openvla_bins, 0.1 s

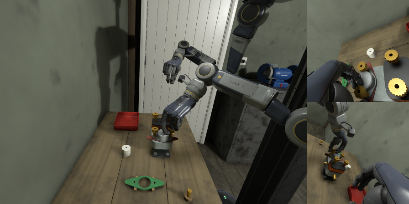R 97 -111 801, -21 97 12, -43 2 -90, 29, tips 15 25 124, 24 69 125, 6 68 125, -10 41 66, -21 39 60. L 70 103 572, -5 92 40, 88 -14 45, 28, tips 15 -25 125, 24 -68 125, 6 -68 125, -10 -41 64, -21 -39 59. Base. Camera 430, 6 -92 -39

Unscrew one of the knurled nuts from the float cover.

128 128 128 128 128 128 77 128 128 128 128 128 128 128 128 128 128 128 128 128 128 128 128 128 128 126 161 142 76 128 128 128 128 128 128 128 128 128 128 128 129 128 128 128 128 128 128
